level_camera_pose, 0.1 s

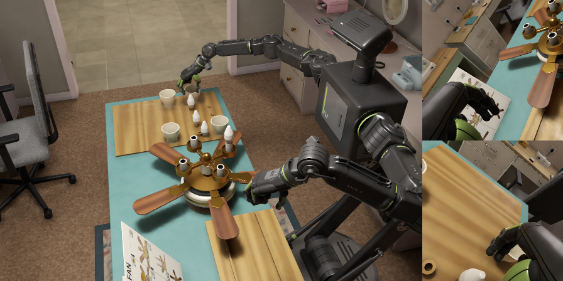R -141 1101 1746, 0 100 0, -99 0 -11, 48, tips 14 15 124, 24 78 125, 7 78 125, -10 40 66, -21 39 60. L 118 852 785, 0 100 0, 92 0 -39, 49, tips 15 -15 124, 24 -78 125, 6 -79 126, -9 -40 66, -22 -39 60. Base. Camera 1220, -2 63 78, 100 4 0
R465775687500600500401500489048t500500500i500500500m500500500r500500500l500500500 L529713446500600500592500461049t500500500i500500500m500500500r500500500l500500500 B500500500

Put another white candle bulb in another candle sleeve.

R464782686500600500401500489049t500499500 L529713446500600501592500461049t500501500m500499500l500500499
